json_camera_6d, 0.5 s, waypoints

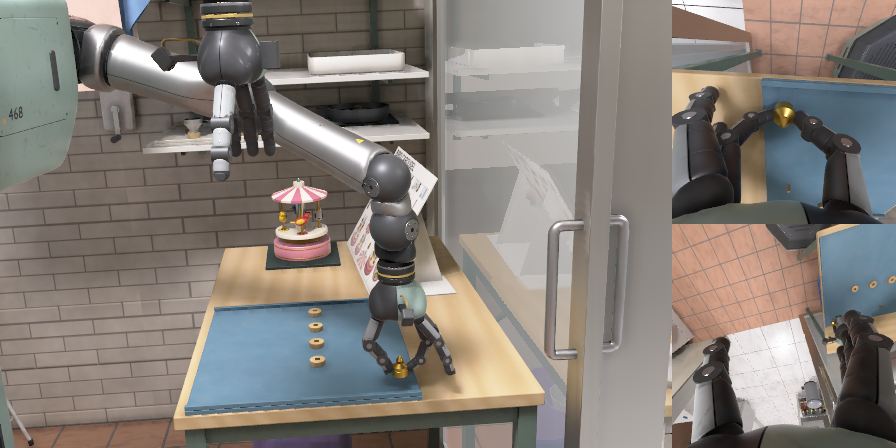R -118 -84 871, 4 96 27, 12 -27 95, 126, tips 0 -75 145, 23 74 147, 0 74 147, -23 74 147. L 104 228 1177, 6 96 27, -100 6 -1, 18, tips 0 19 144, 23 -78 145, 0 -17 145, -23 -78 145. Base. Camera 591, -4 -96 -27
{"right": {"position": [-0.118, -0.084, 0.871], "rotation": [-0.992, 0.009, 0.128, 0.121, -0.272, 0.955], "gripper": 0.126, "thumb": [0.000, -0.075, 0.145], "index": [0.023, 0.074, 0.147], "middle": [0.000, 0.074, 0.147], "ring": [-0.023, 0.074, 0.147]}, "left": {"position": [0.104, 0.228, 1.177], "rotation": [0.029, 0.265, -0.964, -0.998, 0.064, -0.013], "gripper": 0.018, "thumb": [0.000, 0.019, 0.144], "index": [0.023, -0.078, 0.145], "middle": [0.000, -0.017, 0.145], "ring": [-0.023, -0.078, 0.145]}, "base": [0.000, 0.000, 0.000]}

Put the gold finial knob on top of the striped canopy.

{"right": {"position": [-0.118, -0.084, 0.871], "rotation": [-0.992, 0.009, 0.129, 0.121, -0.271, 0.955], "gripper": 0.126, "thumb": [0.000, -0.075, 0.145], "index": [0.023, 0.074, 0.147], "middle": [0.000, 0.074, 0.147], "ring": [-0.023, 0.074, 0.147]}, "left": {"position": [0.083, 0.160, 1.225], "rotation": [0.147, 0.256, -0.955, -0.988, 0.085, -0.130], "gripper": 0.003, "thumb": [0.000, -0.011, 0.128], "index": [0.023, -0.077, 0.145], "middle": [0.000, 0.025, 0.118], "ring": [-0.023, -0.078, 0.145]}, "base": [0.000, 0.000, 0.000]}
